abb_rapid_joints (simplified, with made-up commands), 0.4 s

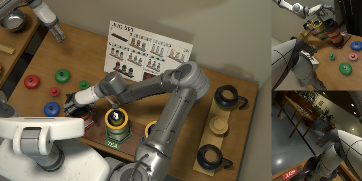R joints 89 24 -118 108 6 20 53, 325 147 243, -22 26 -94, -61 72 34, 97, tips 9 -7 133, 26 106 135, 7 107 135, -11 43 71. L joints 49 69 -42 81 117 -91 -86, 596 436 306, 1 0 -100, 26 97 0, 104, tips 9 10 133, 25 -113 135, 7 -113 135, -11 -44 71. Torso joints 858. Base. Camera -18 -285 1528, 38 18 -91, 42 -91 0
T_ROB_R: MoveAbsJ [88.8,23.6,-118.5,108.0,5.8,20.1,53.3], v10, fine, tool0;
T_ROB_R: g_MoveTo 97.1;
T_ROB_R: Set_thumb [9.3,-6.6,133.1];
T_ROB_R: Set_index [25.6,106.5,135.5];
T_ROB_R: Set_middle [6.7,107.1,135.4];
T_ROB_R: Set_ring [-10.7,43.3,70.8];
T_ROB_L: MoveAbsJ [48.9,69.4,-41.6,80.7,117.5,-90.5,-85.8], v10, fine, tool0;
T_ROB_L: g_MoveTo 103.7;
T_ROB_L: Set_thumb [8.8,10.1,132.8];
T_ROB_L: Set_index [25.2,-112.6,134.8];
T_ROB_L: Set_middle [6.8,-112.9,135.1];
T_ROB_L: Set_ring [-10.6,-43.5,70.9];
Set_torso [857.6];
Set_base [0.0,0.0,0.0];

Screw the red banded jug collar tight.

T_ROB_R: MoveAbsJ [89.1,23.8,-118.3,108.5,5.9,19.9,53.6], v10, fine, tool0;
T_ROB_R: g_MoveTo 93.6;
T_ROB_R: Set_thumb [9.3,-3.4,134.0];
T_ROB_R: Set_index [25.6,107.1,135.5];
T_ROB_R: Set_middle [7.0,107.6,135.4];
T_ROB_R: Set_ring [-10.6,43.3,70.9];
T_ROB_L: Set_thumb [9.0,10.4,132.4];
T_ROB_L: Set_index [25.2,-112.7,135.0];
T_ROB_L: Set_middle [6.8,-113.1,135.1];
T_ROB_L: Set_ring [-10.6,-43.5,71.0];
Set_base [-0.1,0.1,0.0];
